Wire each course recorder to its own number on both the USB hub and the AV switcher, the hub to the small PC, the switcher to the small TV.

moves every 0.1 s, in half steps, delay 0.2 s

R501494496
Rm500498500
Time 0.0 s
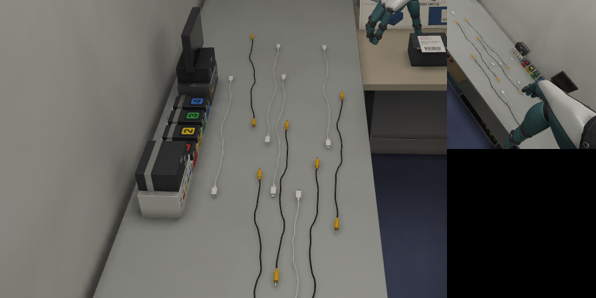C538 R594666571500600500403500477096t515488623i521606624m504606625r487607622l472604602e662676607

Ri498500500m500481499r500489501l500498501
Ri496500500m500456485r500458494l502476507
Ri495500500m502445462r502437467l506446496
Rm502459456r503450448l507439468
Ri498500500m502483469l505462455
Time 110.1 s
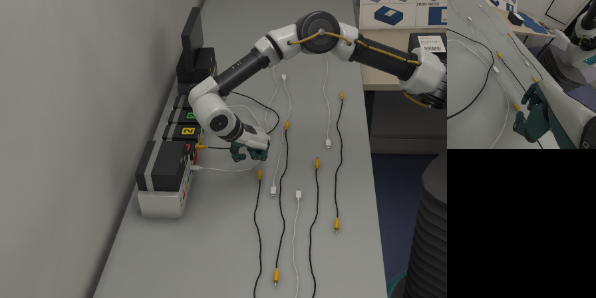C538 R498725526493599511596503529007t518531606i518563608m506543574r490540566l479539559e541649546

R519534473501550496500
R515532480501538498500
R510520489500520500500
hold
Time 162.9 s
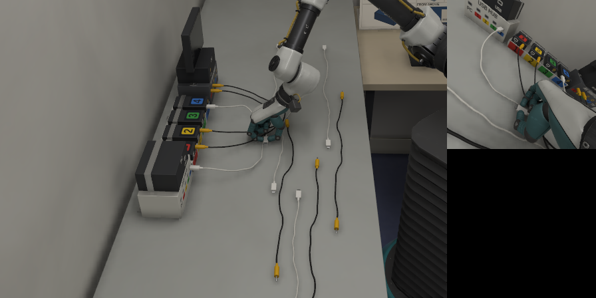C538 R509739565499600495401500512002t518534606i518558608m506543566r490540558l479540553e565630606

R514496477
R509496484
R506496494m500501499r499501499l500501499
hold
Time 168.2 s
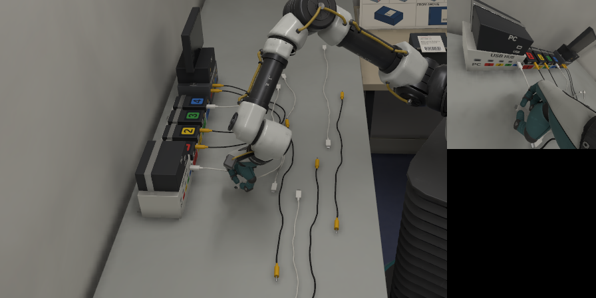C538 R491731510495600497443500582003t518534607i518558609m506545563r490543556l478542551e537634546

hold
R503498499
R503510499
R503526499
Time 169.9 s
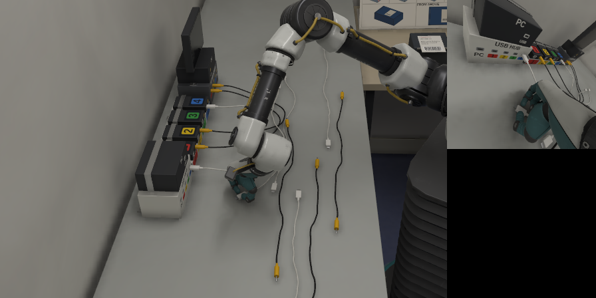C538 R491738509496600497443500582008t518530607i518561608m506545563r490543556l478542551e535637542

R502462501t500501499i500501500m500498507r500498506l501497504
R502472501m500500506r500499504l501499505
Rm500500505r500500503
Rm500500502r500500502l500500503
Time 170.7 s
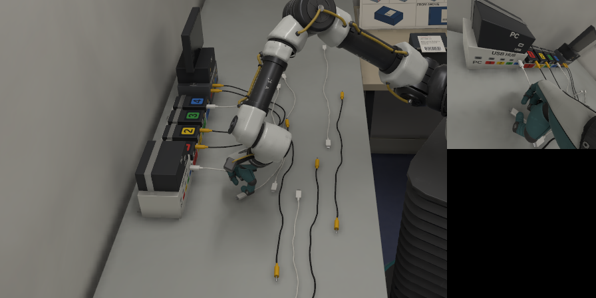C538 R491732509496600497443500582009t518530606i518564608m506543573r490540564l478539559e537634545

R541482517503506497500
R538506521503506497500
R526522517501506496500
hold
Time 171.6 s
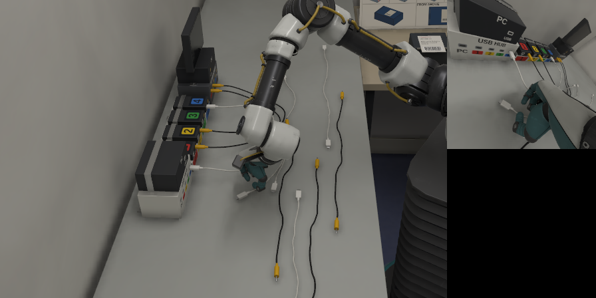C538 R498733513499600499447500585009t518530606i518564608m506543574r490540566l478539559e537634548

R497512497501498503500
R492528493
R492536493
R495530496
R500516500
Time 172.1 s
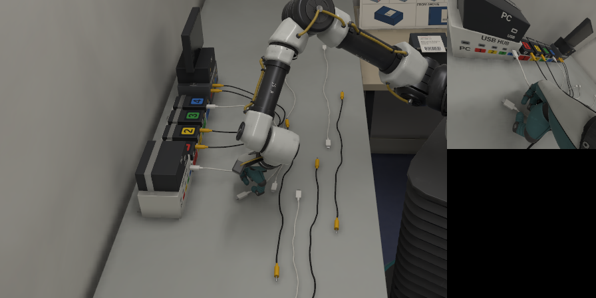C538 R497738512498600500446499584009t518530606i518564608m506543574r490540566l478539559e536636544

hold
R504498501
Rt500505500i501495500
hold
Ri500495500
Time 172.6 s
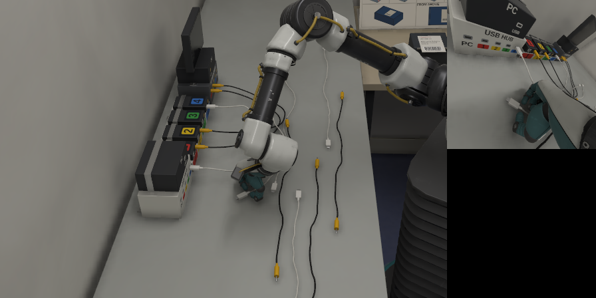C538 R496740512498600499446499584008t518530606i518564608m506543574r490540566l478539559e535637543

Ri500495500
Rt500501500
Rt500502500i501496500
Rt500503500i501496500
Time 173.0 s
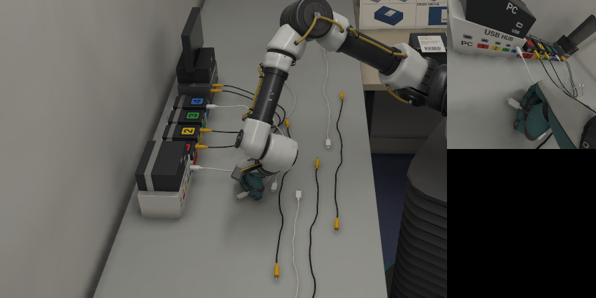C538 R496740512498600500446499584000t518535606i518557607m506543574r490540566l478539559e535637543

Rt500503500i501496500
Rt500503500i500496500
Rt500501499i500498499
Rt500504498i500496498m500500498r500501498l501500498
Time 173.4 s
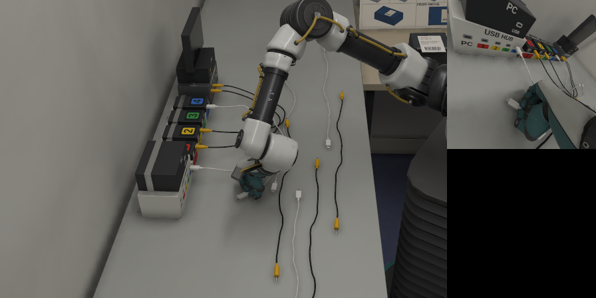C538 R496740512498600499446499584000t518537607i519553608m506543574r490540566l478539559e535637543

Rm500500497r500500497
Rr500500497l501500497
Rm500500498r500500498
hold
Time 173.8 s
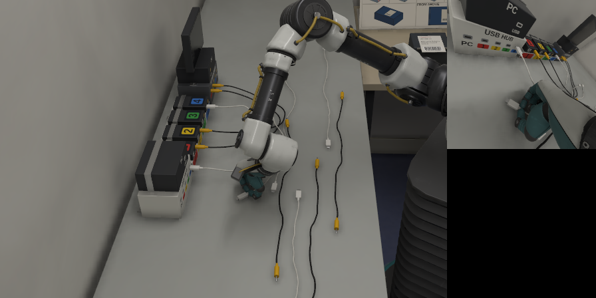C538 R496740512498600499446499584000t518537606i519552607m506543571r490540563l479539557e535637543

Rm500500499r500501499
R503496499
R503490499
R500476500500504500500m500500501r500500501l500500501
R497460503501512498500i501496498
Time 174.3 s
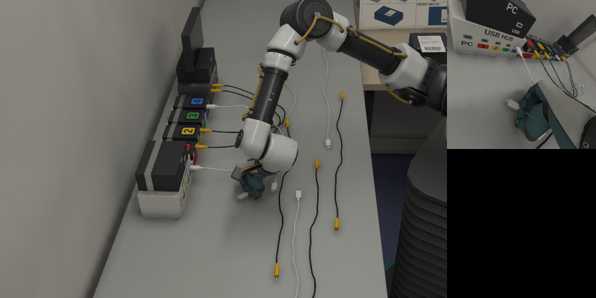C538 R496740512498600500446499584000t517537606i519552608m506543570r490541562l479539556e535637543

R488452505501526496500
R477454505501542496500
R468462507501552496500
R463472509502556494500
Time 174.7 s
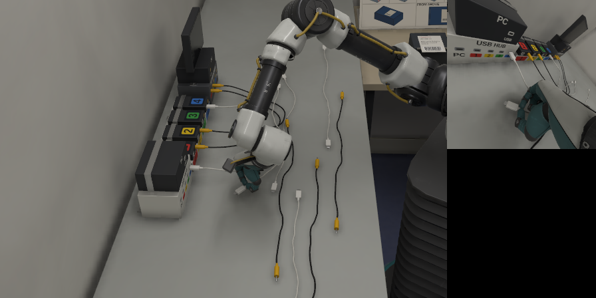C538 R494732513500600500460500592000t517537606i519552608m506543571r490541563l479539557e536636544

R456480511502556494500
R450488511500554494500
R448494511499544496500
R451502509499528497500
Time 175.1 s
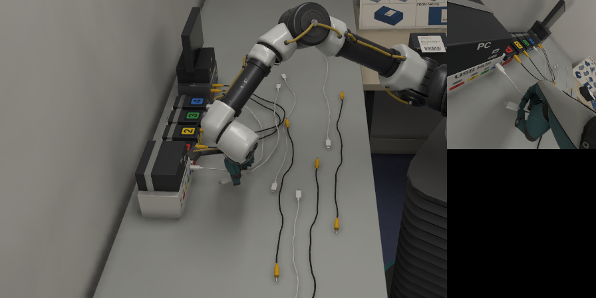C538 R484729515505600500502500600000t517537606i520552608m506543571r490541563l479539557e532642539

R464504507500514500500
R484502503
hold
hold
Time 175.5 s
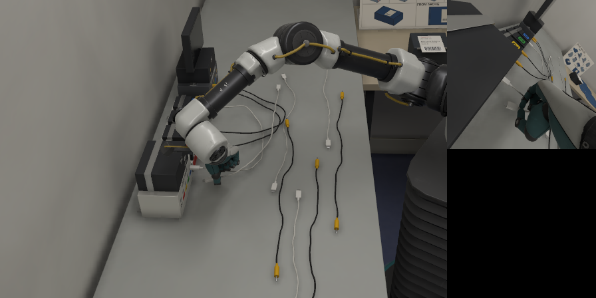C538 R477730516506600499511500599000t517537606i520552608m506543571r490541563l479539557e529648535

hold
hold
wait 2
R492496504502510507500
R484494505503518511500
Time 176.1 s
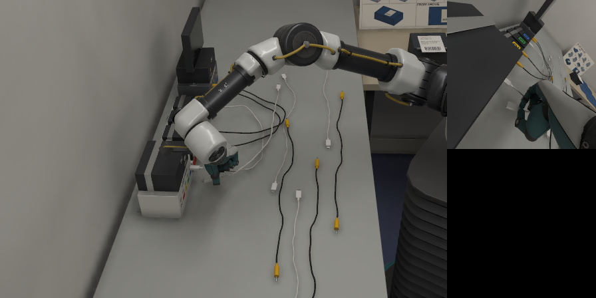C538 R477730516505600499511500599000t517537606i520552608m506543571r490541563l479539557e529648535

R479494508502522513500
R481496507502520513500
R485496508502518513500
R487496506503516511500
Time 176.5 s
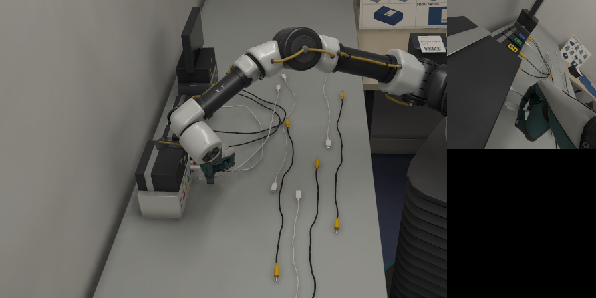C538 R473730517498600501524500597000t517537606i520552608m506543571r490541563l479539557e528650534

R488496505
R491496501
hold
R502496501
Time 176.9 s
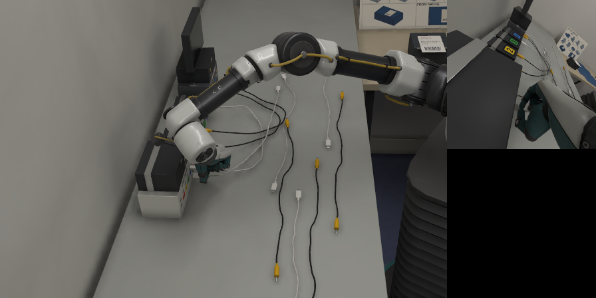C538 R469729518493600502531500595000t517537606i520552608m506543571r490541563l479539557e528652532

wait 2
R502496501
R499496502
R497496501
hold
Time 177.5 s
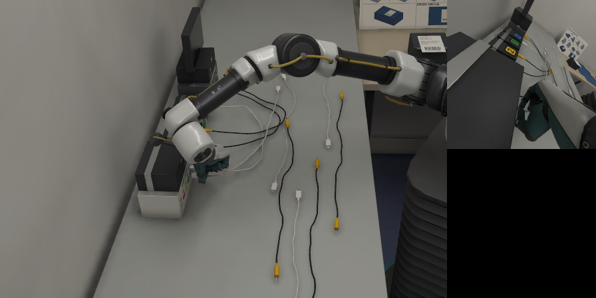C538 R469730518493600502531500595000t517537606i520552608m506543571r490541563l479539557e528653532

R500496500
R499496502
R497496501
R497496501
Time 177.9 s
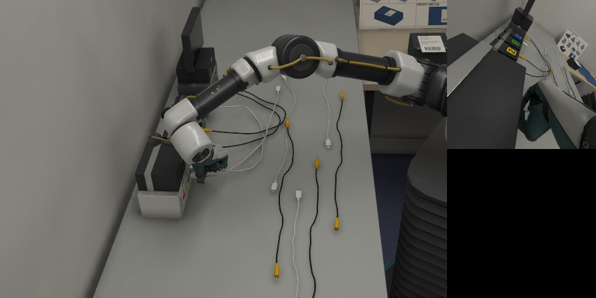C538 R468730518493600502531500595000t517537606i520552608m506543571r490541563l479539557e527654532

R497496501t501505498i500495498
Rt502506497i501495497
hold
Rt502507496i501493496m500500499r500500499l500500499
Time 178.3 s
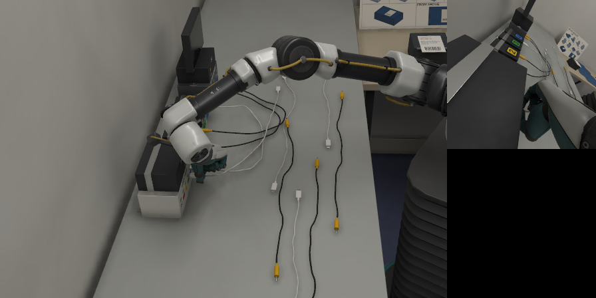C538 R468729518493600502531500595000t516538607i519552608m506543571r490541563l479539557e527654531

hold
R499496502499494497500t502509496i501492496
R499496502499484491500
R499496504499476485500t502510495i502491495
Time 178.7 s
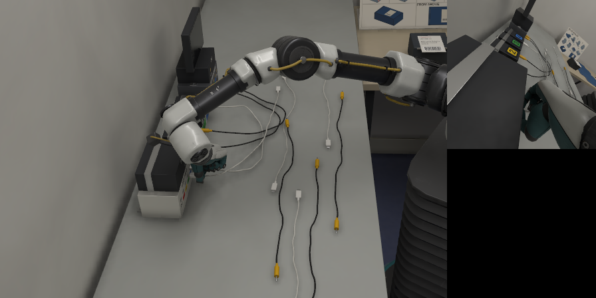C538 R468730518494600502530500596000t516538606i519552608m506543570r490541562l479539556e527654531

R499496504499472483500t502511494i502490494m500500499
R497496501499476485500t502509494i502491494
Rt502506497i501494496
hold
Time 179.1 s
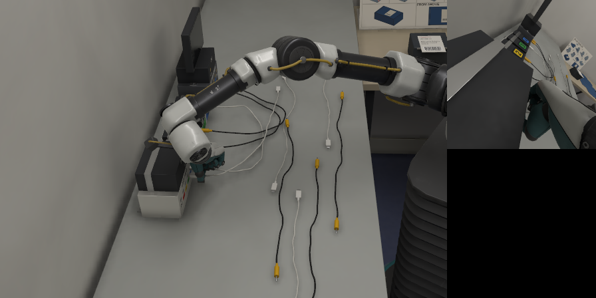C538 R468729519503600501515499599000t516539607i519552608m506543569r490541562l478539556e527654532

Rt502507496i502493495m500500501
hold
Rt502508496i501491495
R493496502
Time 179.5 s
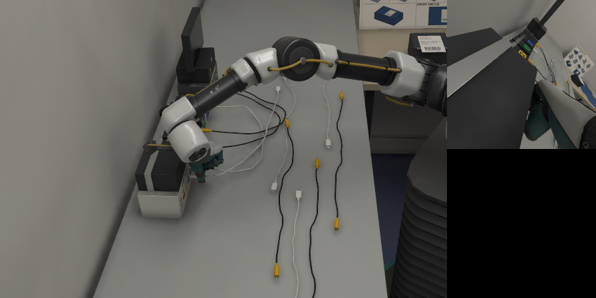C538 R468729519505600501512499599000t517539607i521552608m506543570r490541562l478539556e527655531

R489498501t501510495i498490494m500500499
R484500499
Rt502507496i497494495
hold
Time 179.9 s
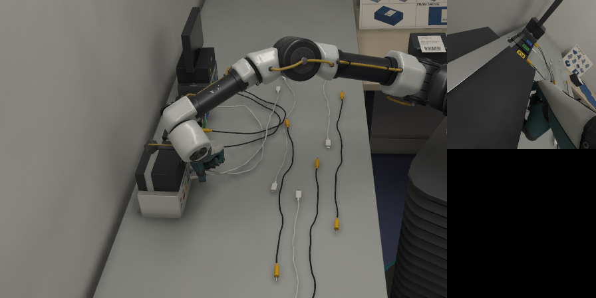C538 R468729519505600501513499599000t516539607i523551609m506543570r490541562l479539556e527656531

R489494496
Rt503507496i499491495m500500501
R486496498t504508496
R486496498t504509495i500490494
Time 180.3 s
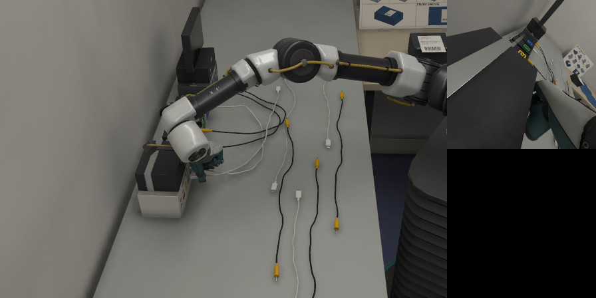C538 R468729519505600501512499599000t515539606i521552609m506543569r490541562l478539556e527656530

hold
R490494499t505510494i503488492m500500499
R487494500
Rt505511493i503487491r500501499
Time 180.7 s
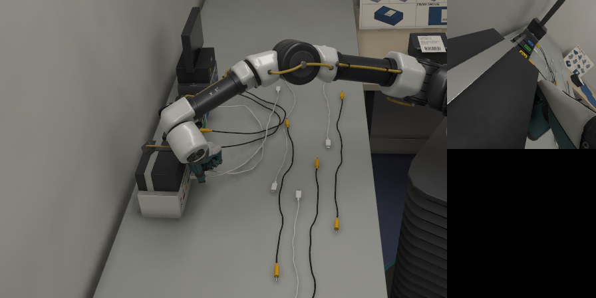C538 R467730519505600501512499599000t514540606i519553609m507543570r490541562l478539556e527656530

hold
Rt505512492i503486490l500501499
hold
Rt506513492i504485490
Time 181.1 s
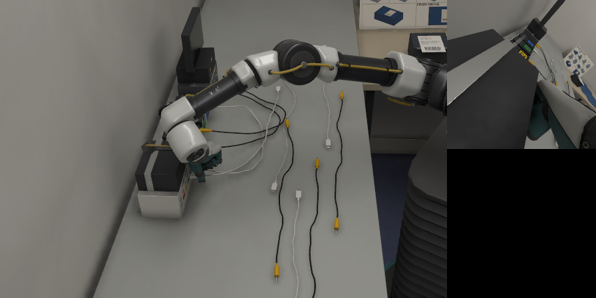C538 R467729519505600501512499599000t513540606i519553609m507543569r490541561l478539556e527657530

hold
R486496498t506514491i504484489m500501499r500500499
R482496498
Rt506515490i504483487l501500499
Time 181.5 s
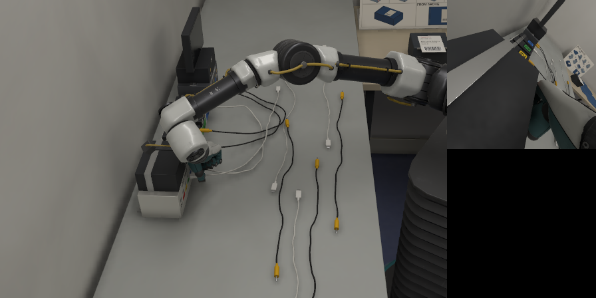C538 R467730519505600501512499599000t513541606i519553609m507544569r490542561l478540555e527657530

R480494498
Rt507516489i504481486m500500499
R480496496
Rt508517488i505480485r499500499
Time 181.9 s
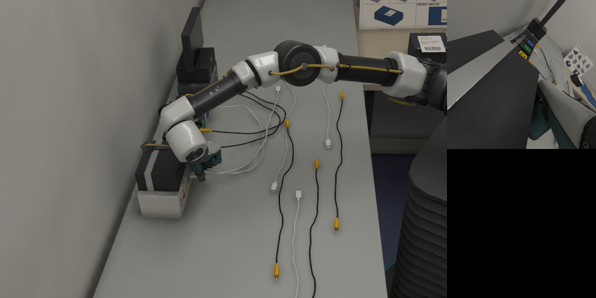C538 R467729519506600501513499599000t512541606i519554609m507544568r490541560l479540554e526658530

R479496493
Rt508518487i505479484m500500499l500500499
hold
R479494493t508519486i505477483
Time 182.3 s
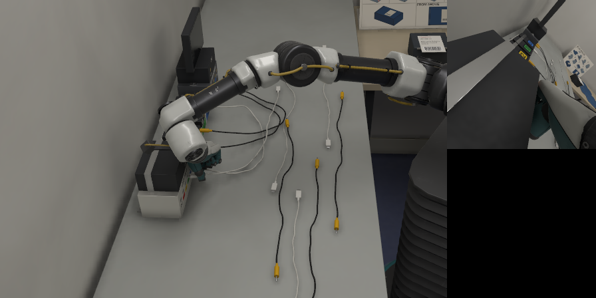C538 R466730520506600501513498599000t512542606i519554609m507544567r490541559l479540554e526658530

Rt509519485i506477482r500501499
hold
R479496493t509520484i506476480m500500499
hold
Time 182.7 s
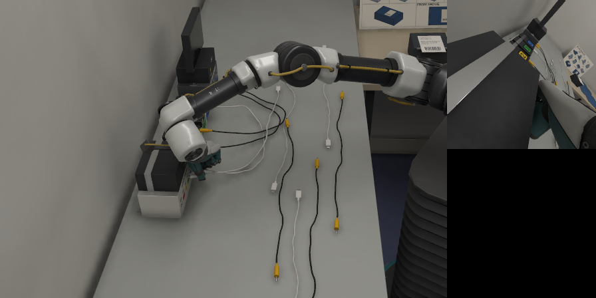C538 R466729520506600501513499599000t512543607i519554610m507544566r490542559l478540553e526658530

Rt509521483i506475479l500501499
hold
R497500495500500500500t510522482i507474478r500500499
R498496493499498502500t509520484i506475480
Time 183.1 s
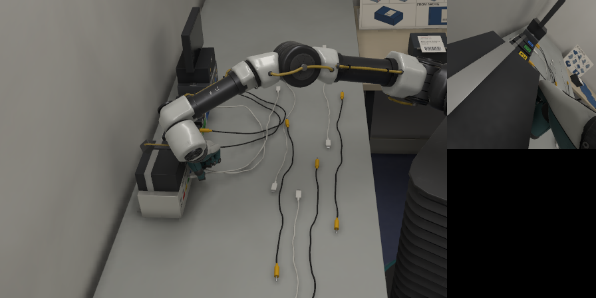C538 R466730520506600501513499599000t511543607i519554609m507544565r490542558l478541553e526658530

R500494494t508517486i505478483
R506492496t508515489i505480486
R516492495t507512491i504483488m500500501r500500501l501499501
R527494494t506510493i503486491m500500502r500500502l501499502
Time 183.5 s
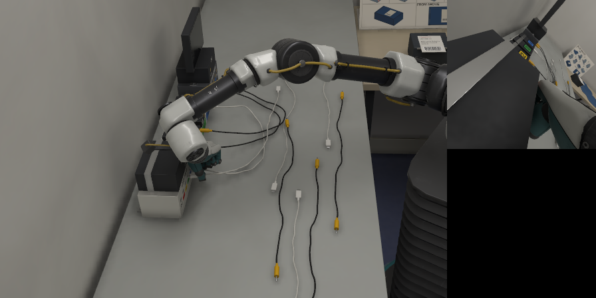C538 R467730519505600500513499599000t512542607i519553609m507544565r490542558l478541553e527655531

R537496495t506508495i502489493r500499502
R541494496t506505497i502492495m500500502r500499502l500500502
R541494496m500500502
R538496493t504506497r500500502
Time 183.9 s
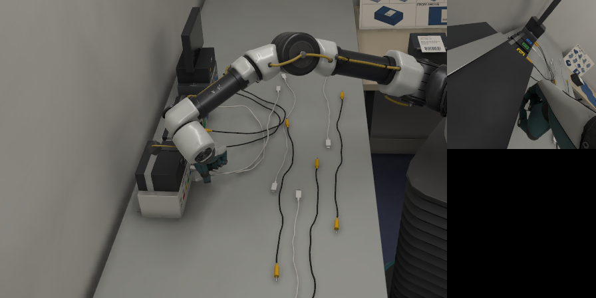C538 R473729518505600500512499599000t515539607i522552609m507544568r490541560l478540555e528651534

R529498495i498494496m500500502l501499501
R518498497t503507496i497493496
hold
R504496501t503509495i500491494m500500499r500500499l500500499
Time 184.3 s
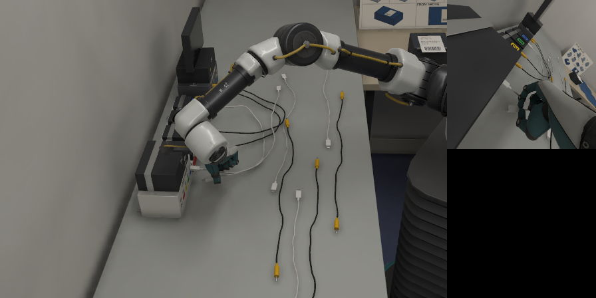C538 R478729517505600501512499599000t515539607i521552609m507544570r490541562l479540556e530648535

hold
hold
Rt503511494i502489493m500500498r500500499l500501499
hold
